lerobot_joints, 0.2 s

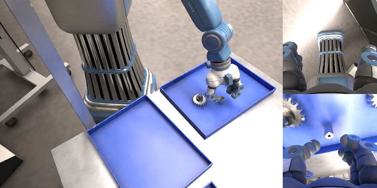R joints 21 83 -28 49 8 22 -53, 587 -478 64, 26 -23 -94, 89 44 14, 35, tips 0 -30 116, 15 28 117, -15 28 117. L joints -30 57 -14 96 -12 37 121, 477 -5 261, 0 0 -100, 0 -100 0, 115, tips 0 72 116, 15 -71 117, -15 -71 117. Torso joints 259. Camera 416 -946 648, -16 60 -78, 99 13 -10
{"right_j1.pos": 21.4, "right_j2.pos": 82.6, "right_j3.pos": -28.5, "right_j4.pos": 49.4, "right_j5.pos": 8.0, "right_j6.pos": 21.6, "right_j7.pos": -52.8, "right_grip.pos": 31, "right_thumb_x.pos": 0.0, "right_thumb_y.pos": -29.6, "right_thumb_z.pos": 115.5, "right_index_x.pos": 15.2, "right_index_y.pos": 28.3, "right_index_z.pos": 117.3, "right_middle_x.pos": -15.3, "right_middle_y.pos": 28.2, "right_middle_z.pos": 117.3, "left_j1.pos": -29.6, "left_j2.pos": 56.5, "left_j3.pos": -13.9, "left_j4.pos": 95.7, "left_j5.pos": -11.9, "left_j6.pos": 36.5, "left_j7.pos": 121.1, "left_grip.pos": 100, "left_thumb_x.pos": 0.0, "left_thumb_y.pos": 72.0, "left_thumb_z.pos": 115.6, "left_index_x.pos": 15.2, "left_index_y.pos": -70.7, "left_index_z.pos": 117.3, "left_middle_x.pos": -15.2, "left_middle_y.pos": -70.7, "left_middle_z.pos": 117.3, "t1.pos": 259.0}

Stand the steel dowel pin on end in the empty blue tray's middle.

{"right_j1.pos": 23.0, "right_j2.pos": 86.5, "right_j3.pos": -28.6, "right_j4.pos": 44.3, "right_j5.pos": 7.9, "right_j6.pos": 22.5, "right_j7.pos": -52.1, "right_grip.pos": 31, "right_thumb_x.pos": 0.0, "right_thumb_y.pos": -29.9, "right_thumb_z.pos": 115.2, "right_index_x.pos": 14.5, "right_index_y.pos": 28.1, "right_index_z.pos": 117.3, "right_middle_x.pos": -15.1, "right_middle_y.pos": 28.8, "right_middle_z.pos": 117.3, "left_j1.pos": -29.6, "left_j2.pos": 56.5, "left_j3.pos": -14.0, "left_j4.pos": 95.8, "left_j5.pos": -11.9, "left_j6.pos": 36.5, "left_j7.pos": 121.2, "left_grip.pos": 100, "left_thumb_x.pos": 0.0, "left_thumb_y.pos": 72.0, "left_thumb_z.pos": 115.6, "left_index_x.pos": 15.2, "left_index_y.pos": -70.7, "left_index_z.pos": 117.3, "left_middle_x.pos": -15.2, "left_middle_y.pos": -70.7, "left_middle_z.pos": 117.3, "t1.pos": 259.0}
